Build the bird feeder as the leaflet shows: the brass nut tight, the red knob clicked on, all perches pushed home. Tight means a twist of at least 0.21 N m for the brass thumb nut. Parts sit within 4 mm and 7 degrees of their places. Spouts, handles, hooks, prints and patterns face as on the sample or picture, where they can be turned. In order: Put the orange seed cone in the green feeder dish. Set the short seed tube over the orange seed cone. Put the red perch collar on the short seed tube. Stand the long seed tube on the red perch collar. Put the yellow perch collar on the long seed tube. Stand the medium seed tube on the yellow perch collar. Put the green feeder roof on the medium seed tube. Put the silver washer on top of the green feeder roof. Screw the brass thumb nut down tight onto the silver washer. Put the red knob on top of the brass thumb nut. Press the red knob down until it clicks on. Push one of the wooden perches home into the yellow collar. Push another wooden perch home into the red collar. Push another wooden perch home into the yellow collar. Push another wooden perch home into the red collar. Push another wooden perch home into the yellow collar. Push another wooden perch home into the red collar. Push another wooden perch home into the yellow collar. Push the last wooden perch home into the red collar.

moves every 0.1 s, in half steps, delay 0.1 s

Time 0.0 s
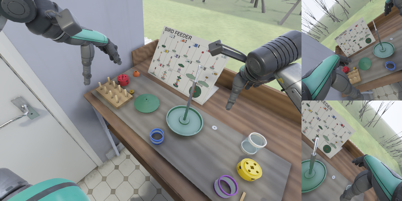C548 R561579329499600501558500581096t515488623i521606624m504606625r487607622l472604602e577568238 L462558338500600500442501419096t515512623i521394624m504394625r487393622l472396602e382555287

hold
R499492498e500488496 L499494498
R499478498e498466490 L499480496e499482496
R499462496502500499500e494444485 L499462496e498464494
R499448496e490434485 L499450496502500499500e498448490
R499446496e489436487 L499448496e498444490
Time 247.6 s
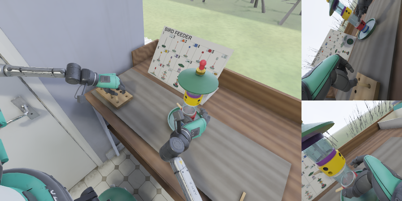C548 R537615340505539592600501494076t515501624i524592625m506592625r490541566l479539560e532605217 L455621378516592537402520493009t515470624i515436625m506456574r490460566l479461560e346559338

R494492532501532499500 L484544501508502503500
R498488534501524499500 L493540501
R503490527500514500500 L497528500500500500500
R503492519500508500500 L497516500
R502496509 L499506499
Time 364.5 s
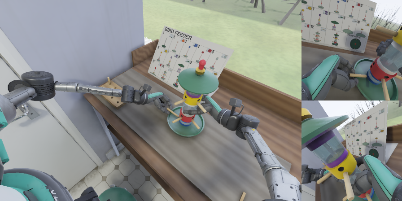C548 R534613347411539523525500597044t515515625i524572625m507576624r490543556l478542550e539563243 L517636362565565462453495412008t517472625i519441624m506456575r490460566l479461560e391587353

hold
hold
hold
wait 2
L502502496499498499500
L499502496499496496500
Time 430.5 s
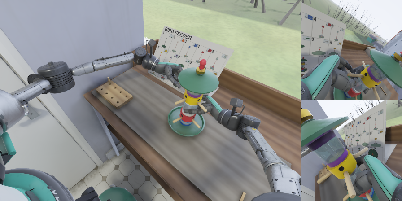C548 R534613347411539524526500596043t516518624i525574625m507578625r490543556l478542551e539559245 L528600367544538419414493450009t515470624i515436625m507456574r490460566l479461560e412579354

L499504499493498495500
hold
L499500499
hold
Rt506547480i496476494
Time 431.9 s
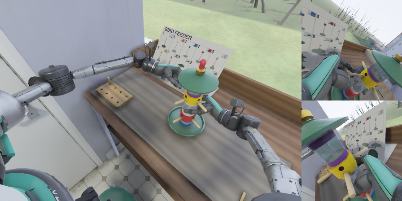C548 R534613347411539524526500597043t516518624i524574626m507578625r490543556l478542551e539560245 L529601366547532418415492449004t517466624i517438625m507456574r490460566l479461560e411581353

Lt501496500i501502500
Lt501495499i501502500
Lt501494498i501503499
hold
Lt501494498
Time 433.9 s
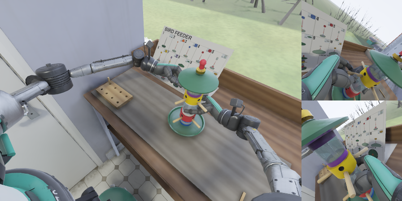C548 R534613347411539524526500597043t516518624i524574626m507578625r490543556l478542551e539560245 L528600366547535419415493447000t519460624i519439626m506456574r490460566l479461560e409580354

L500500494
L500500494
L500500492
hold
Lt502496499
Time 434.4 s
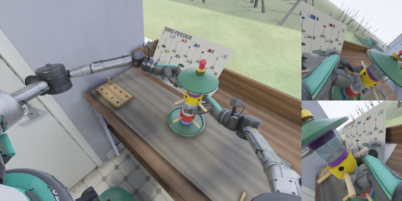C548 R534613347411539524526500597043t516518624i524574626m507578625r490543556l478542551e539560245 L528600365548536420415494447000t519460624i519439626m507456574r490460566l479461560e408580354

L502500493500502500500
Lt503496499
hold
hold
R494502503499498501500 L505500490500502500500t500497499i500503499
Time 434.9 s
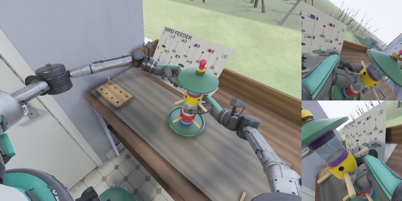C548 R534613347411539524526500597043t516518624i524574626m507578625r490543556l478542551e539560245 L528600365547536419415494447000t521460624i519439626m507457573r490460566l479461560e409580354

R491502505e498512507 L508502488497504500500
R490502509e500518503 L509502483
R488502511e500516503 L509504481t499497499
R487502512t504548480i498479494m499479493e494510508 L511502476t498496499e501496501
R487502515e494508511 L511504476e501496501
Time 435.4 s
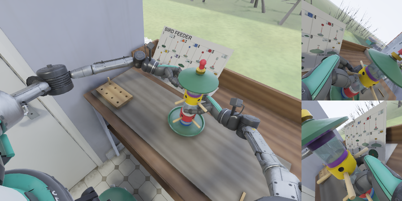C548 R534613348411539524526500597043t516517624i523572625m507576625r490543556l478542551e539562244 L529600364547535419415494448000t521460624i518439625m507456572r490460566l479461560e410581354

R487502515500498503500e492510512 L511504476m500500501
R487502515i497479493e493510507 L511504476
R485502513e495508507 L511502476
L511504476
R485502513 L513504472
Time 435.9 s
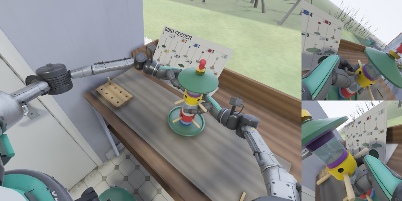C548 R534613348411538524526500597043t516515624i523570625m507574624r490543555l478542551e539563245 L530600360547535419415494448000t521461624i518440625m507456570r490460566l479461560e410580354

R484502515 L514504468500502500500m500500502
L514502468
Li500502499
hold
Lt499495499
L513502472t499496499m500500502
R485502511 L508502482t500499500i500501500m500500501
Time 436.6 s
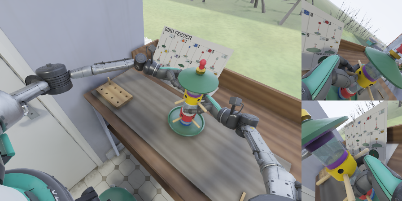C548 R534613349411538523525500597042t515513624i523569624m506572624r490543555l478542551e539563245 L531600360548535419415494447000t520462625i518441625m507455568r490460566l479461560e409580354

R487502509 L502500496t500500499i500499500m500500501
R488502505 L489498524t500501499i500498500
R490502498 L475496555504502502500t500501500i500497500
R495502494 L461492587511500503500t500502500i500497500
R498502491t505549482i499479494m499480493 L452488598518498508500i500499500e504468507
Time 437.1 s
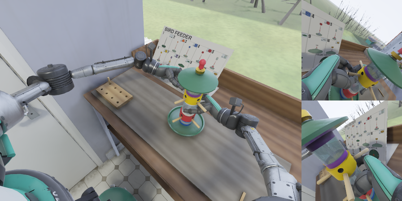C548 R534613348411538524525500597042t516515624i523571624m506574624r490543556l478542551e539563245 L529600365546536419414494449003t519464624i518439625m507454569r490460566l479461560e410580354

R498502491 L447486597528498513500t499504500i499501500m500500501e500456508
R499502490499500501500 L443484592536498516500t498505500i498501501m500501503
R498502491 L441488586539496519500t497504500i498500501m500501504
Rt504547482i497477493m499478492r500500499 L438494583542496519500t497502500i498499501m500501504
L433500578542498519500i499499500
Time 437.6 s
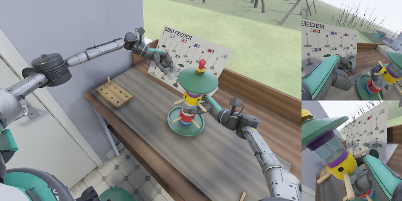C548 R534613348411538523525500597042t516517624i524572625m506576625r490544556l478542551e539563244 L514598391542560432416497446008t518469625i517438626m507455572r490460566l479461560e410571356

L427506574542498519500
L426510567542496519500t499500500m499501501e457474507
L422518560542496519500e446478506
L417522551542498519500
L414526543539498519500
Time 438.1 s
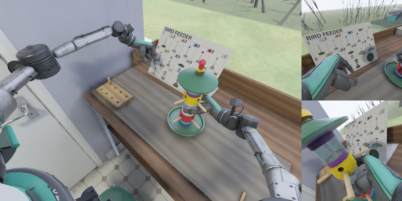C548 R534613348411538523525500597042t516517624i524572625m506576625r490544556l478542551e539563243 L495602411531587461418504443008t515470625i516437626m506456575r490460566l479461560e401564358

L411528533539498519500
L407532523542498519500
L403534513542498519500
L399534502540496517500
L399532490540496517500
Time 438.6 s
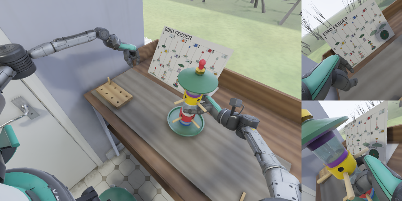C548 R534613348411538523525500597042t516517624i524572625m506576625r490544556l478542551e539563243 L470611421514599496418510444008t515470625i516437626m506457575r490460566l479461560e379563356

L398528480540498520500
L401526471540498520500
L407524466539498519500
L422526465532498514500
L439532472525500512500
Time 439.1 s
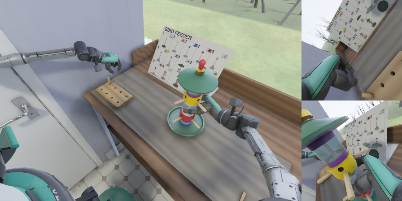C548 R534613348411538523525500597042t516517624i524572625m506576625r490544556l478542551e539563243 L443618418497595532417516446008t515470625i516437626m506457575r490460566l479461560e354563345

L463536483515500508500
L483534491507500505500
L493528495
Ri496476492 L497518497
hold
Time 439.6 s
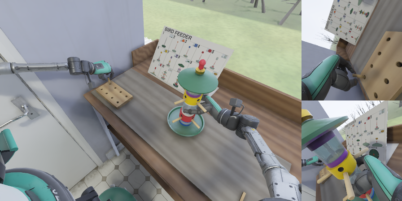C548 R534613348411538523525500597042t516517624i524572625m506576625r490544556l478542551e539563243 L434627415491589544416517448008t515470625i516437626m506457575r490460566l479461560e348563340

hold
L500498500
hold
hold
L500498497
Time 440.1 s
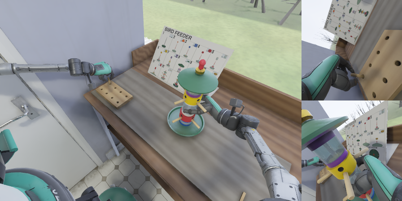C548 R534613348410538523525499597042t516517624i523572625m506576625r490544556l478542551e539563243 L434628415491589544416517448008t515470625i516437626m506457575r490460566l479461560e348563340

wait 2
L497508497
L496516496
L496518496
L499514496
Rt503547482i498476492 L500508497
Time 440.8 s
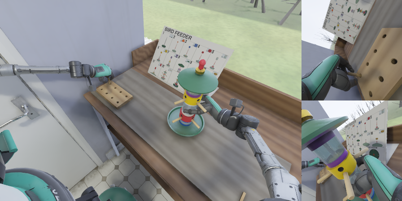C548 R534613348410538523525499597042t516517624i523572625m506576625r490544556l478542551e539563243 L433631414491589544416517448008t515470625i516437626m506457575r490460566l479461560e348563340

L499502499
hold
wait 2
Lt502497500i501502500
hold
Lt502497500i501502500
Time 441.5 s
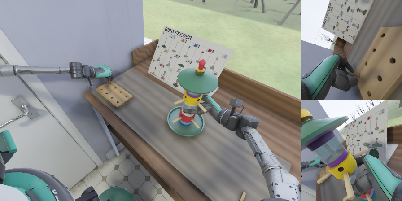C548 R534613348410538523525500597042t516517624i523572625m506576625r490544556l478542551e539563243 L433632414491589544416517448007t515469625i516437626m506457575r490460566l479461560e349563341

Lt501496500i501503500
Lt501496499i501503499m501500500
Lt501496499i501504499
Lt501496499
Li501503499
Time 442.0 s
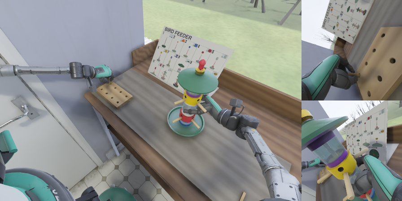C548 R534613348410538523525500597042t516517624i523572625m506576625r490544556l478542551e539563243 L433632414491589544416517448000t518464624i518441625m507457574r490460566l479461560e349563341

Lt501497500i501503499
Rt502547483m500478491
hold
Li500503499
hold
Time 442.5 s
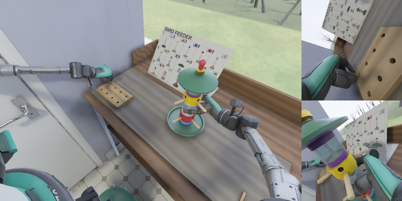C548 R534613348410538523525500597042t516516624i523572625m508575624r490544556l478542551e539563243 L433632414491589544416517448000t518464625i519442625m507457574r490460566l479461560e349563341

L500494497
L500486497
L500472497
L500460497
L503452497
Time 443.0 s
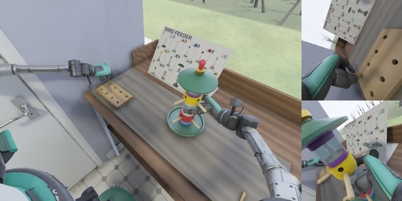C548 R534613348410538523525500597042t516516624i523572625m508575624r490544556l478542551e539563243 L434628414491589544416517448000t518464625i519442625m507457574r490460566l479461560e348563340

L507452496497498497500
L523460487488498492500
L541472479479500489500
L564488472471500483500
L581498464463498477500
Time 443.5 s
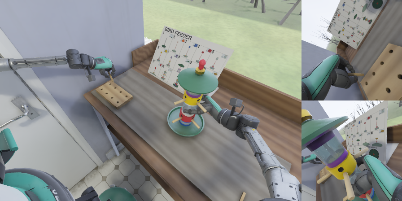C548 R534613347410538523525500597042t516516624i523572625m508575624r490544556l478542551e539563243 L440619411496594534418517446000t518464625i519442625m507457574r490460566l479461560e348562340

L590504459459498475500e545504535
L590508456456500475500e551500535
L591510457456500475500
L590512459457498474500
L591512457457498474500
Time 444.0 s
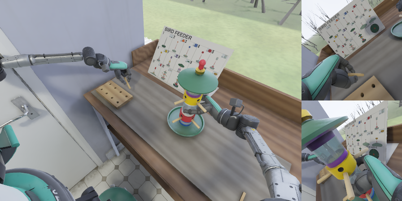C548 R534613347410538523525500597042t516516624i523572625m508575624r490544556l478542551e539563243 L465622399518598496422512439000t519464625i519442625m507457574r490460566l479461560e360563349

L590512456456498475500
L591512457457498474500
L591512457457498474500
L591514457457498474500
L591514455457498474500
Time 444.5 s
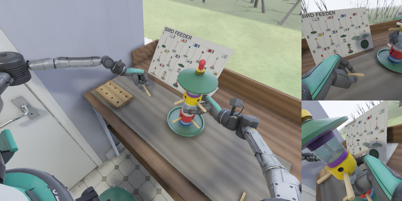C548 R534613347410538523525500597042t516516624i523572625m508575624r490544556l478542551e539563243 L490625387540583460425505435000t519464625i519442625m507457574r490460566l479461560e376569355

L591516455456498475500e569554502
L591516455456498475500e571558495
L586514454461498476500e567560488
L579514453466498477500e562558482
L563508456474498483500e549546482
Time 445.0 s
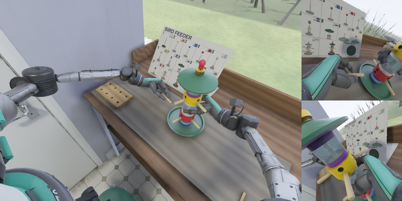C548 R534613347410538523525500597042t516516624i523572625m508575624r490544556l478542551e539563243 L515628375556552435425497434000t519464625i519442625m507457574r490460566l479461560e394583354

L546506461483498491500e533536486
L527502473493498495500e516522491
L514500482497500497500e507512493
Le500504497
L499498496
